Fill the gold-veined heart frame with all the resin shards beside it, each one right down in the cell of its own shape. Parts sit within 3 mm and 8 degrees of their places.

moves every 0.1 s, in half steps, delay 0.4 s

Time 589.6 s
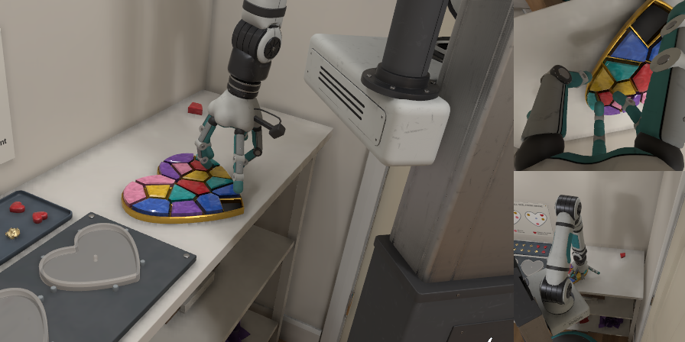C529 R498623478485599500401485502048t500468647i612463630m519525646r481525646l389464631e527462468

R498494513t500502499i500500499m499498499r501498499l499499499
R497492518499498496500t500498501i502499498m500501501r499501501l497499497
R496492522500496494500i501500499
R497492524
R496492526501496496500
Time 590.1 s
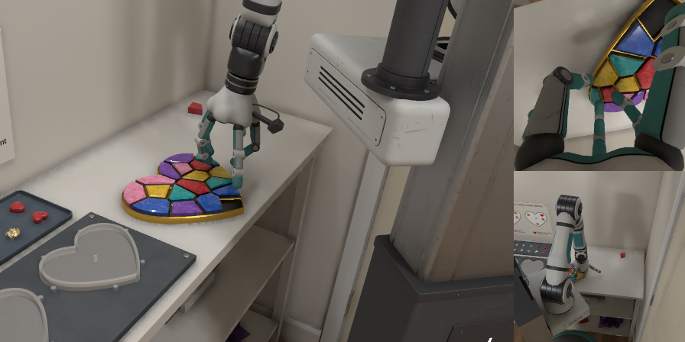C529 R497622482486599500401486500041t500472646i612464630m517523646r483523646l389464630e528462469

R496492526501496496500
R495494525501496496500
R497494524501496496500
R487492554502494493500
R475492596503488489500
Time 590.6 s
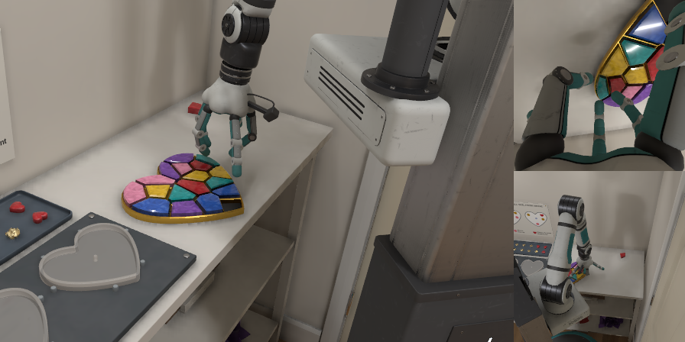C529 R495620488490600500401490497043t500471646i612464629m517524647r482524647l389464631e529462471

R469496623500484487500
R468498627501484491500
R469498625501484496500
R469496625502484499500
R469498625502484499500
